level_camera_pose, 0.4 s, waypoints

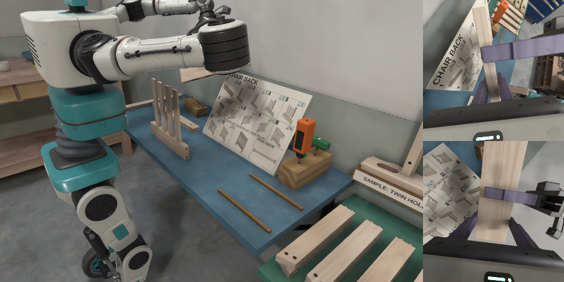R 75 212 1020, 36 44 82, -16 -84 52, 88. L 15 254 1030, 15 84 -52, -36 -44 -82, 24. Base. Camera 563, 0 49 87, 100 -1 0
R519553505536544582484416552088 L504563507515584448464456418024 B500500500

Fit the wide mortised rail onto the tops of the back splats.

R519553505536544582484416552113 L504563508515584448464456418000
